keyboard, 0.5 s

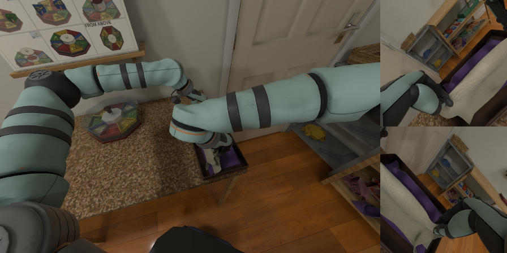R 58 373 209, -9 100 -2, 97 10 24, 0, tips 13 33 105, 18 43 106, 4 40 105. L 5 365 393, -9 100 -3, -97 -9 -23, 0, tips 10 -42 99, 16 -30 100, 4 -49 104. Base. Head 20 36. Camera 1266, -6 75 66, 100 8 0

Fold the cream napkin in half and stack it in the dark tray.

R> d19 f18 w4 k1 j5 L> d22 f20 w5 k2 j6
